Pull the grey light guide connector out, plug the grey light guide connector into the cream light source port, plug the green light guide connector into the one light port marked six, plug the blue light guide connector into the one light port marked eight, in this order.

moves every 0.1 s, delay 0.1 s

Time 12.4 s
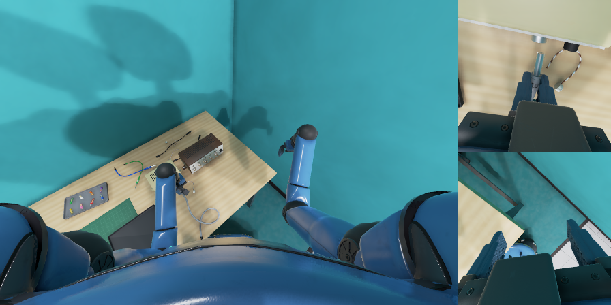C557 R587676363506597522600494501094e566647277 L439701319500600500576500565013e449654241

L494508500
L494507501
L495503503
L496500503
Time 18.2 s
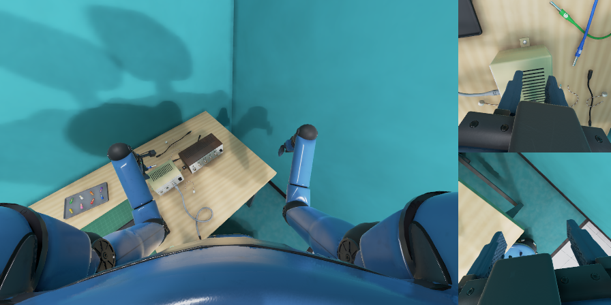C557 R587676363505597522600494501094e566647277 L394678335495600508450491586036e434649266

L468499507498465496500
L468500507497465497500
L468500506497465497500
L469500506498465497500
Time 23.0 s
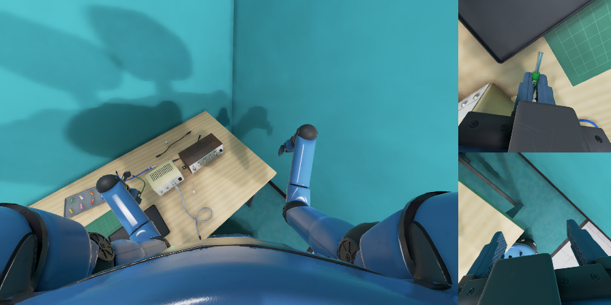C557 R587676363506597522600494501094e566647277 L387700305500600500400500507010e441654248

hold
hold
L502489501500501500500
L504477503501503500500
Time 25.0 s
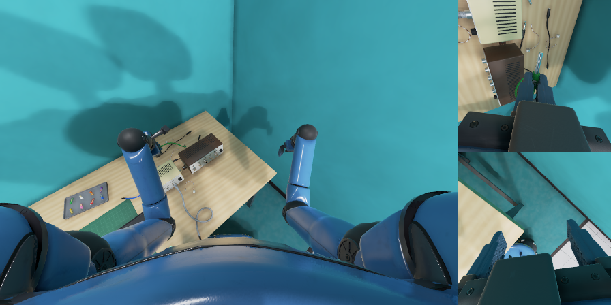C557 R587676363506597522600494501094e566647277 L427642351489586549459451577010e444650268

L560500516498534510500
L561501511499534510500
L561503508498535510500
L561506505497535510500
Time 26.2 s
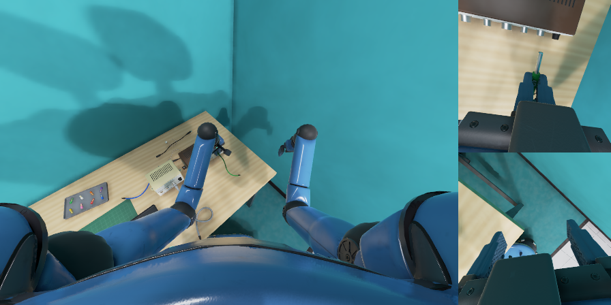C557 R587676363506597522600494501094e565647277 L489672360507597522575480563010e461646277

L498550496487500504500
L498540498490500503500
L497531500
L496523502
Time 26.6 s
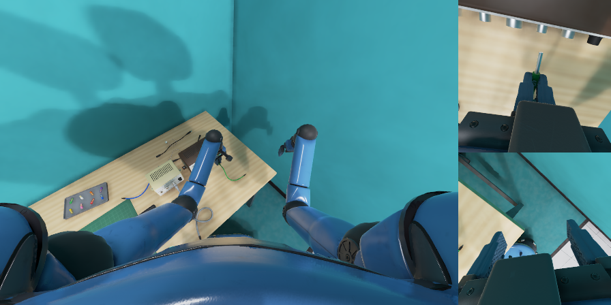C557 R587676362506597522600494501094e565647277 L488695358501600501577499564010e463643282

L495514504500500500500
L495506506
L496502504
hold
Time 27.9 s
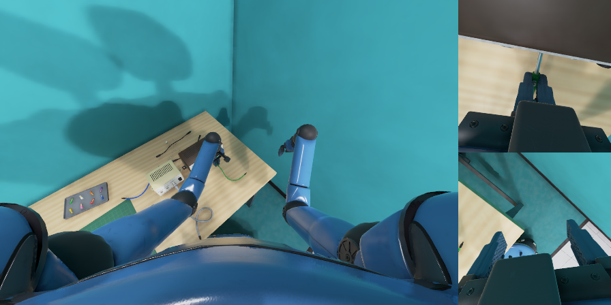C557 R587676363506597522600494501094e566647277 L485702362500600500576500564010e462641286

L497500503
hold
hold
hold
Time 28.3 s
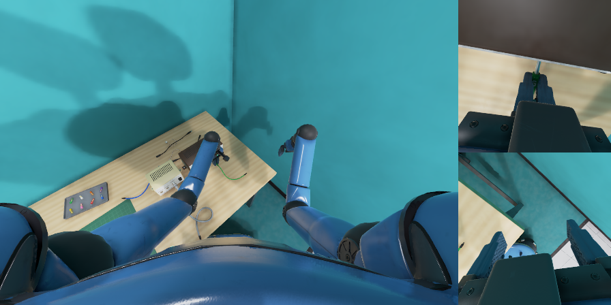C557 R587676363506597522600494501094e566647277 L484702363500600500576500564010e462641286

L497499503
L495499506
L494499507
L493500508
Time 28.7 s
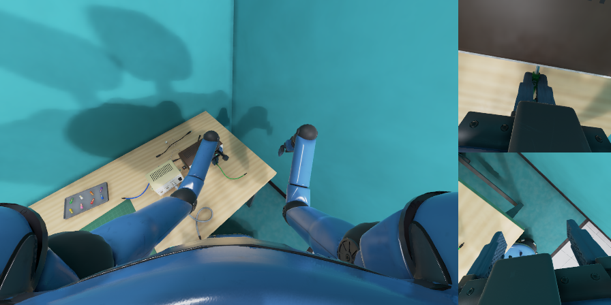C557 R587676363505597522600494501094e565647277 L483702365500600499576500564010e462640288

L493500509
L493500509
L491500511
L491500511
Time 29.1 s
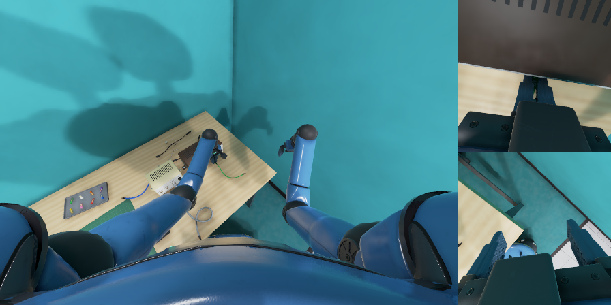C556 R587676363505597522600494501094e565647278 L480702368501600499577500564010e461638292

L494500508
hold
L497500504
L499500502
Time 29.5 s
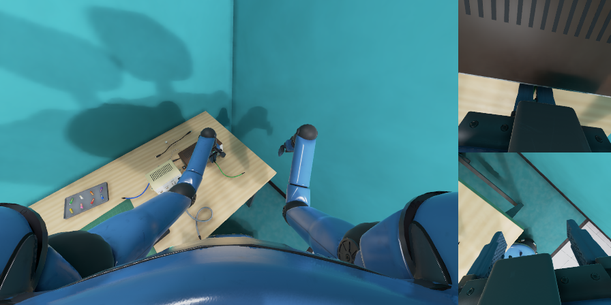C556 R587676363505597522600494501094e565647278 L480702369501600499577500564010e460638292

L500500501
L500499500
hold
L500499500
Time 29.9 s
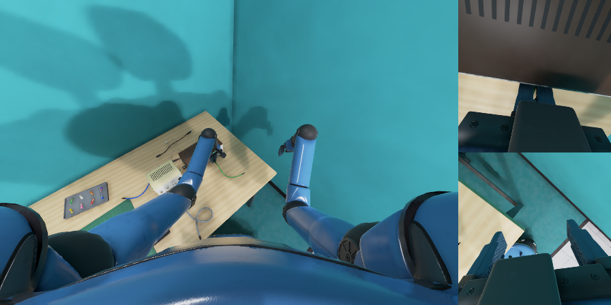C557 R587676363506597522600494501094e566647277 L480702368501600499577500564010e461638290

hold
hold
L500499500501500501512
hold
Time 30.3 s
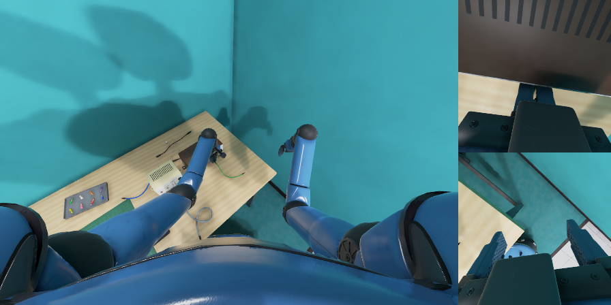C557 R587676363506597522600494501094e566647277 L480702368500600500576500564010e461638290

hold
hold
L500500499500500500500
hold
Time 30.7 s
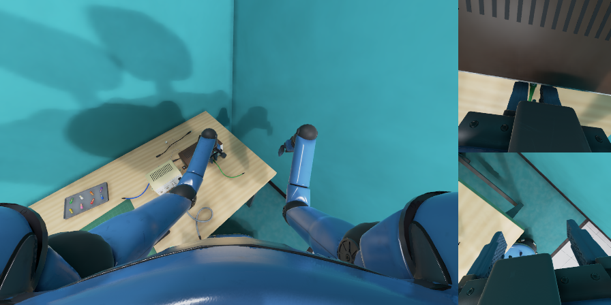C557 R587676363505597522600494501094e565647277 L480702368500600500576500565022e461638290

hold
L501490499
L501479497500500500507
L497466496500501500500
L491457496501503500500
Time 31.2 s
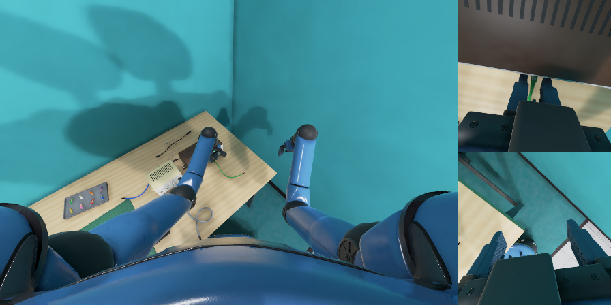C557 R587676363506597522600494501094e566647277 L480696367500600500577500564022e461639289

L482452497504506499500
L472453497506509499500
L463458496508512500500
L456466495509514502500
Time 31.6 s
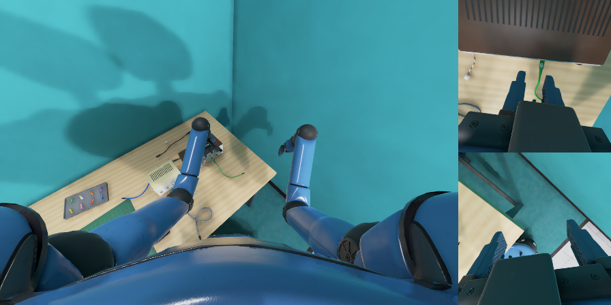C557 R587676363505597522600494501094e565647277 L471675366502600508583494555029e456642285

L450474495509515503500
L446481494508516505500
L443488493505517506500
L442494493502517507500
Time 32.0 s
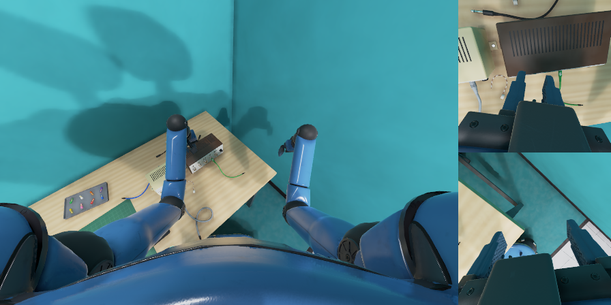C557 R587676363505597522600494501094e566647277 L452665364500598520593492536029e450645281

L442498492501517507500
L443501491499517507500
L443504491497516507500
L443507491495516506500
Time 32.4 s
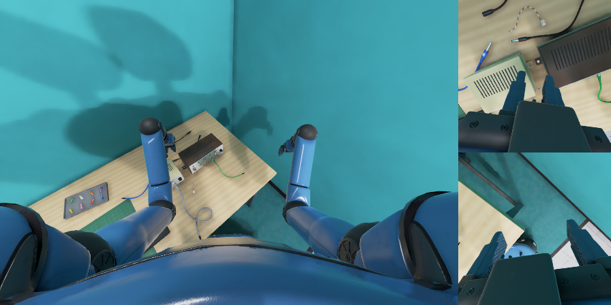C557 R587676363505597522600494501094e566647277 L423664360496598522600502507029e439645279

L445512490492517504500
L448518490490516502500
L455530491490514500500
L465540493491511499500
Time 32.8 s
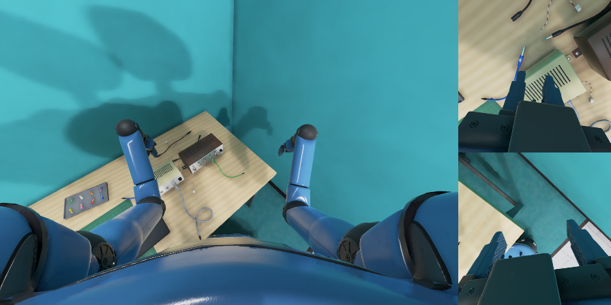C557 R587676363505597522600494501094e566647277 L399671356496599511598506482029e430642282

L476543495493508498500
L484542496495505498500
L491533497497503499500
L495521499499502500500
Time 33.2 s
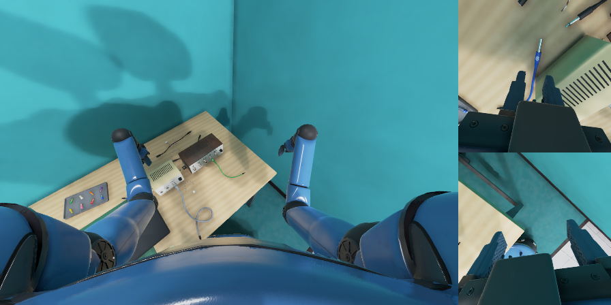C557 R587676363506597522600494501094e566647277 L389689354500600500596500471029e426640283

L498509500
hold
L500500500
hold
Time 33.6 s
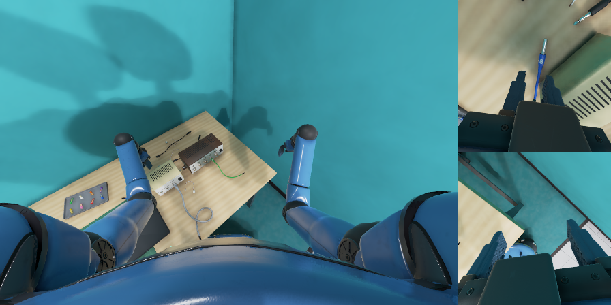C557 R587676363506597522600494501094e566647277 L388693354500600500595500469029e426640283

L501502500500500500493
L503510500499499497500
L505520499498498494500
L505527499498497492500
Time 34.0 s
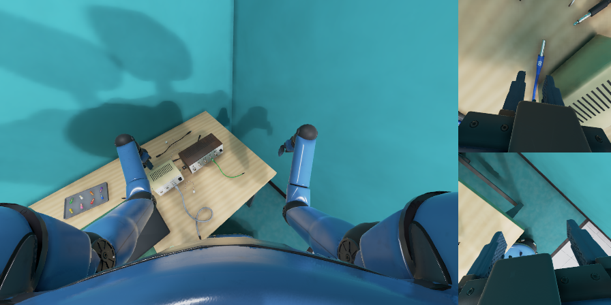C557 R587676363505597522600494501094e565647277 L389696354503600499595496470027e425640284

L506531500498497492500
L505528500499499495500
L504522499500500498500
L502514499
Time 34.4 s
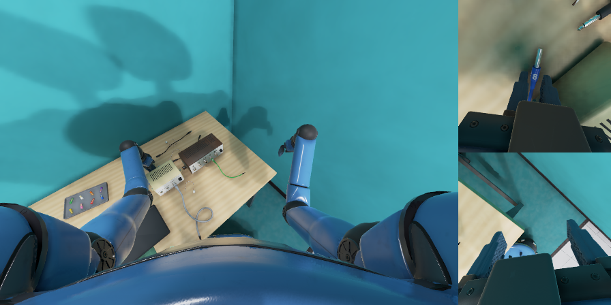C557 R587676363506597522600494501094e566647277 L391710353513599496595486473022e423636287

L502508499500500500500
L501504500
hold
hold
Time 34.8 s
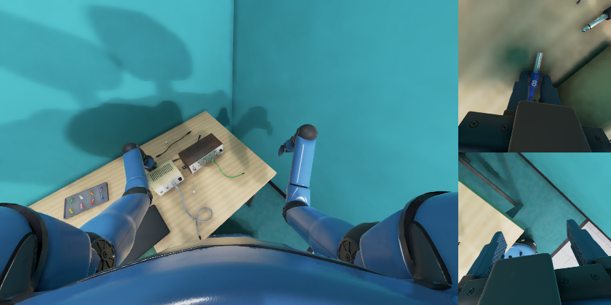C557 R587676363505597522600494501094e565647277 L392713354513599496595486473022e422636288

L500500500500500500478
hold
hold
hold
hold
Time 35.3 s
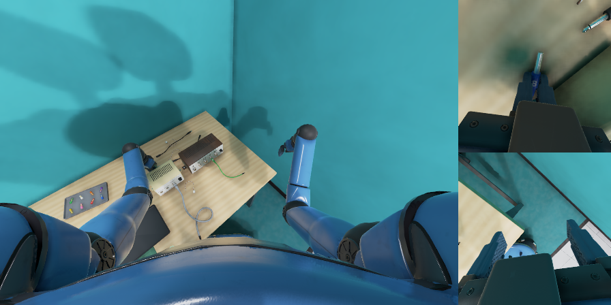C557 R587676363506597522600494501094e566647277 L392713353513599496595486473011e422636288

hold
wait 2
L499489500500500501500
L498477500501500502500
L497463501503500505500
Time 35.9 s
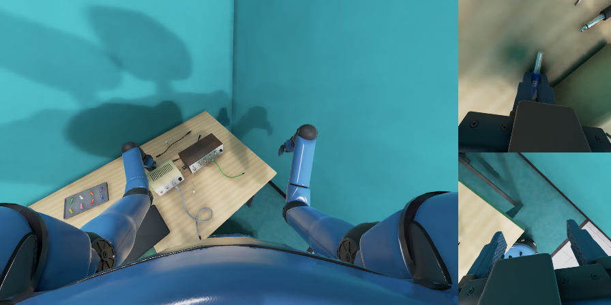C557 R587676363506597522600494501094e566647277 L391709354512599497596488473011e423637287

L497451502506500508500
L496444503511499511500
L497441503515499512500
L501441503515498511500
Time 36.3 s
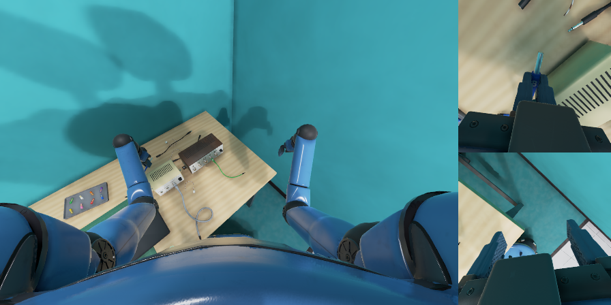C557 R587676363506597522600494501094e566647277 L390687355498599510596504474011e427642280

L507441502514496509500
L515443500512493505500
L523446498511491502500
L534452497511489498500
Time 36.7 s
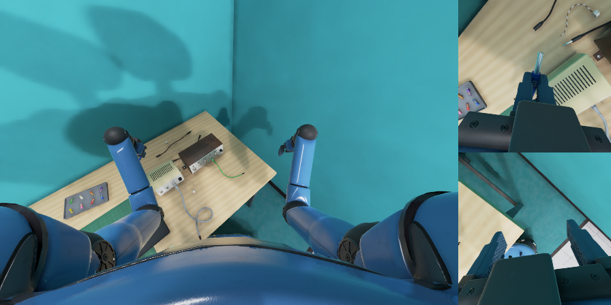C557 R587676363506597522600494501094e566647277 L396659355485594532597520487011e433646274

L543460495512487495500
L550470493512485492500
L555478492512483488500
L559486492511483485500
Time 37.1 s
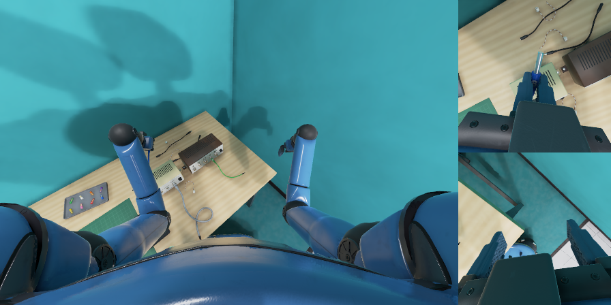C557 R587676363506597522600494501094e565647277 L417644351486588545599509512011e441649270

L561493491509484484500
L561500490506484482500
L561505490502484481500
L559514490497484481500
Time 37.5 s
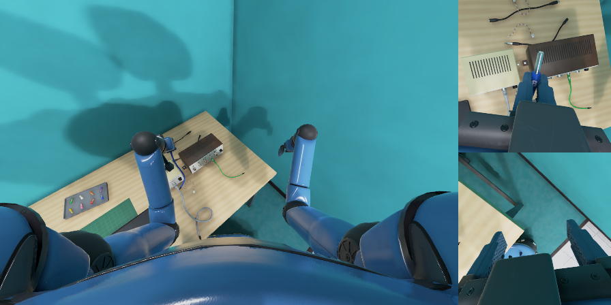C557 R587676363506597522600494501094e565647277 L444644347496586551591482536011e448652262

L555525489492485483500
L545538489488487487500
L534549491485490492500
L520557493483494496500
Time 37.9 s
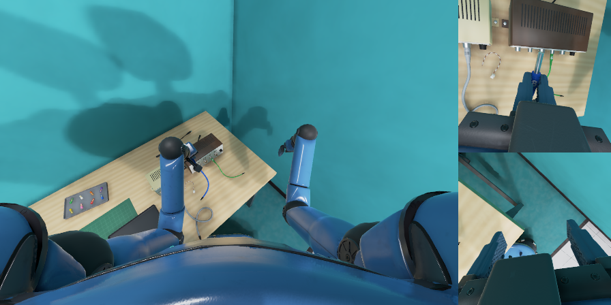C557 R587676363506597522600494501094e565647277 L463659342504593536578474558011e452653258

L508560494482497500500
L502560495482499502500
L500557495483500502500
L499548496486500502500
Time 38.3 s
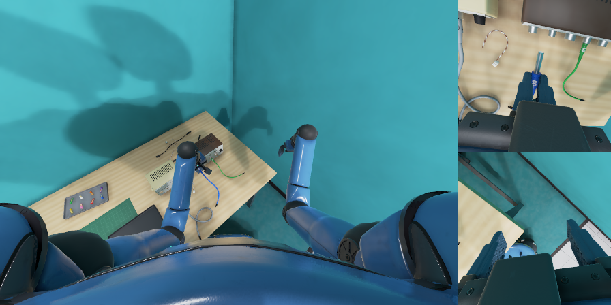C557 R587676363506597522600494501094e566647277 L466686340501600509576493564011e452652259

L498539498490500501500
L498530501
L497523502499500500500
L495514504
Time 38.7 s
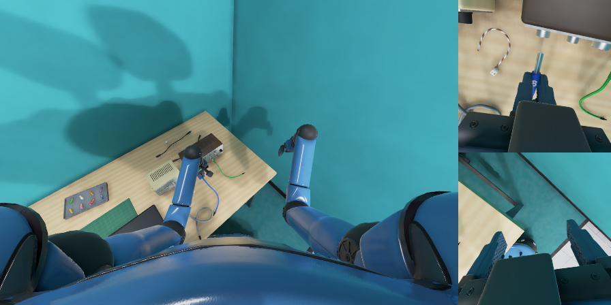C557 R587676363506597522600494501094e565647277 L465701340500600500576500565011e452652261

L495506506
L497501504
hold
hold
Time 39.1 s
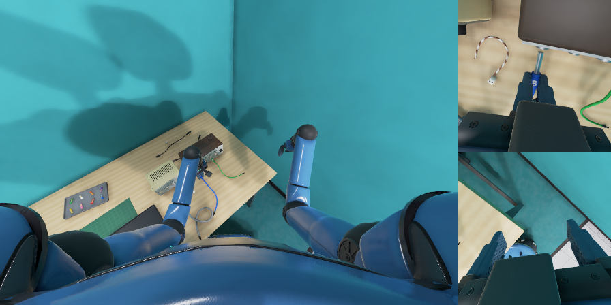C557 R587676363506597522600494501094e566647277 L463702342500600500576500565011e452651262

L500499500
hold
L498499501
L497499503
L497499504
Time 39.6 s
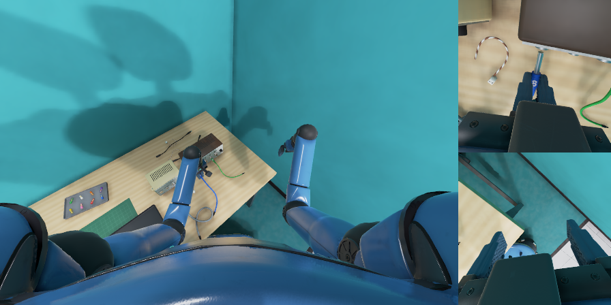C557 R587676363506597522600494501094e566647277 L463702342500600500576500565011e452651263

L497499503
L497499502
L498500503
L498500502500500501500
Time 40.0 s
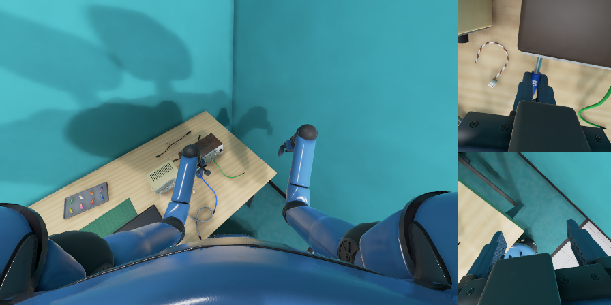C557 R587676363506597522600494501094e566647277 L462702343500600500576500565011e452651264

hold
hold
L498499503
L495499506
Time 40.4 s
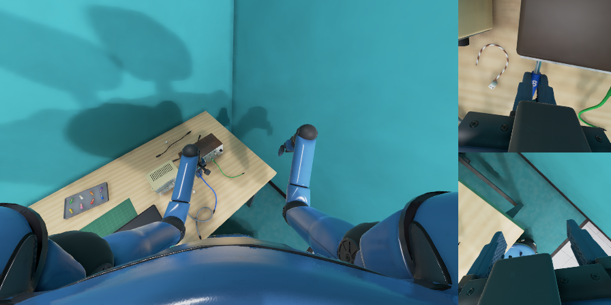C557 R587676363506597522600494501094e565647277 L461702344499600500576500565011e452651265

L494499507
L493499508
L493500508
L493500509
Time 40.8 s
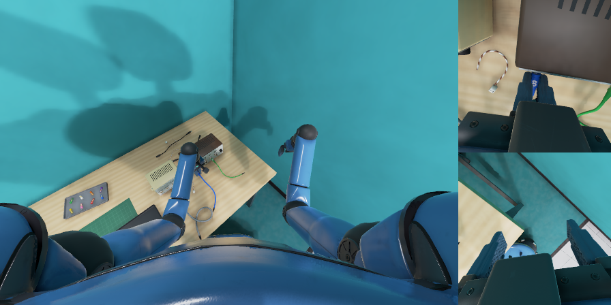C557 R587676363505597522600494501094e565647277 L459702347500600499576501565011e451650268

L491500511
L491500510
L494500507
hold
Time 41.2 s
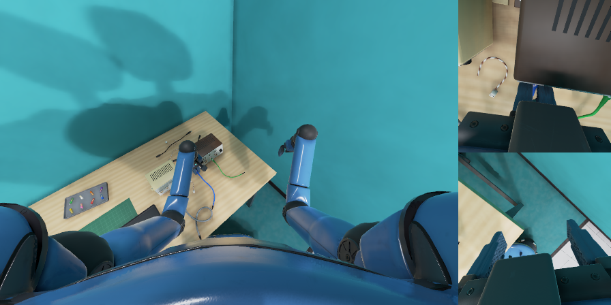C557 R587676363505597522600494501094e565647277 L457702349500600499576501565011e451649271

L497500504502500501500
L498500502
L499499501
L500499500
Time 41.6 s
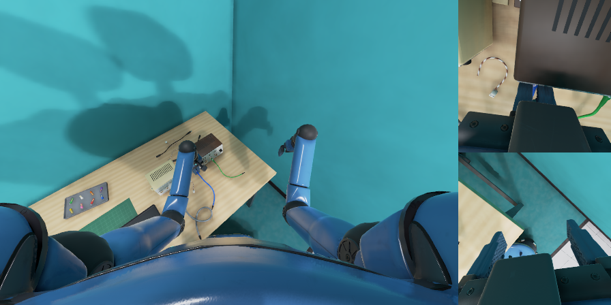C557 R587676363505597522600494501094e565647277 L457702349501600499576500564011e451649270

hold
hold
L500499500501500501513
hold
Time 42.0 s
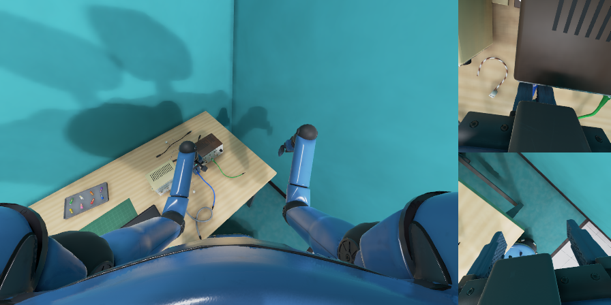C557 R587676363506597522600494501094e565647277 L457702348500600500576500564011e451650269

hold
hold
hold
L500500499500500500500
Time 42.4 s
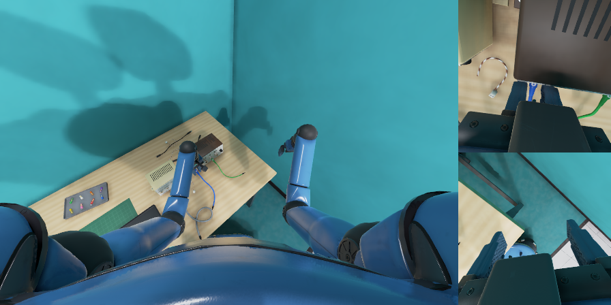C557 R587676363506597522600494501094e566647277 L457702349500600500576500564024e451650269

L500499499
L501490499
L503479497500500500526
L508467491502500500500
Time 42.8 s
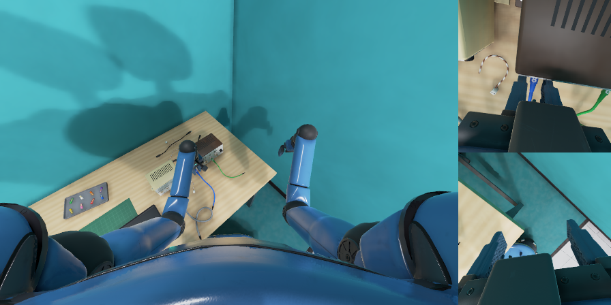C557 R587676363506597522600494501094e566647277 L458698348500600500576500564024e451650269

L513459486505500499500
L517458483508500499500
L518462481510500498500
L514471485509500498500
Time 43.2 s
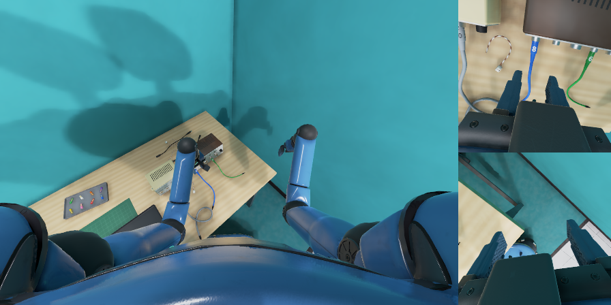C557 R587676363505597522600494501094e565647277 L464681342501599510576493564046e452651263

L509481491505500499500
L505491496502500499500
hold
hold
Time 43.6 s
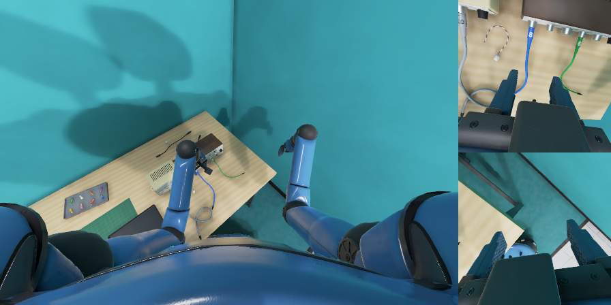C557 R587676363506597522600494501094e566647277 L467674338503598517576487564050e452652258

hold
hold
hold
hold
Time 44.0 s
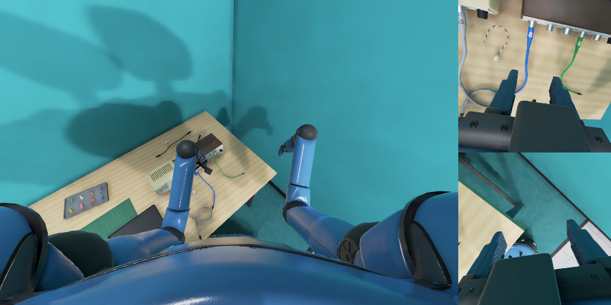C557 R587676363506597522600494501094e566647277 L467674338503598517576487563050e452652258

hold
hold
hold
hold
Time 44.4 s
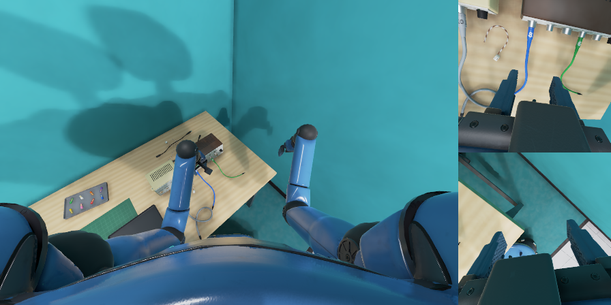C557 R587676363506597522600494501094e566647277 L467674338503598517576487563050e452652258

hold
hold
hold
hold
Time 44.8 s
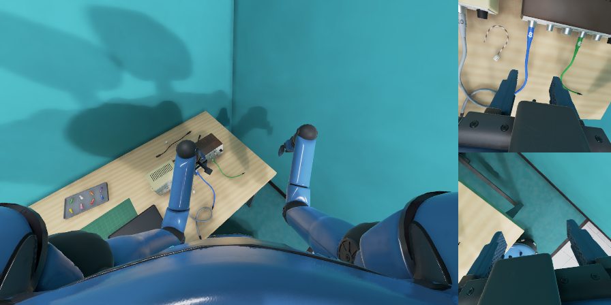C557 R587676363506597522600494501094e566647277 L467674338503598517576487563050e452652258

done
